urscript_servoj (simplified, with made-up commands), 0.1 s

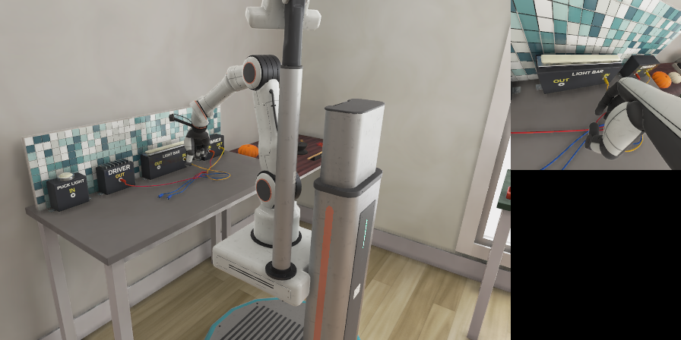R joints 16 9 111 -18 38 29, 621 -136 66, -1 26 -97, 71 -68 -19, 9, tips 24 45 155, 25 89 157, 9 62 105, -14 57 94, -31 56 84. Torso joints 327. Base. Camera -514 909 615, 55 -76 -35, -80 -60 2
servoj([0.2726, 0.1627, 1.9388, -0.3194, 0.6578, 0.5106])
rq_move(238)
set_thumb([0.024, 0.045, 0.155])
set_index([0.025, 0.089, 0.157])
set_middle([0.009, 0.062, 0.105])
set_ring([-0.014, 0.057, 0.094])
set_little([-0.031, 0.056, 0.084])
set_torso([0.327])
set_base([0.000, 0.000, 0.0000])

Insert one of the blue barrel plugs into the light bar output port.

servoj([0.2905, 0.1555, 1.9550, -0.1261, 0.6568, 0.2132])
rq_move(239)
set_thumb([0.025, 0.045, 0.155])
set_index([0.025, 0.088, 0.157])
set_ring([-0.015, 0.057, 0.094])
set_little([-0.030, 0.056, 0.084])
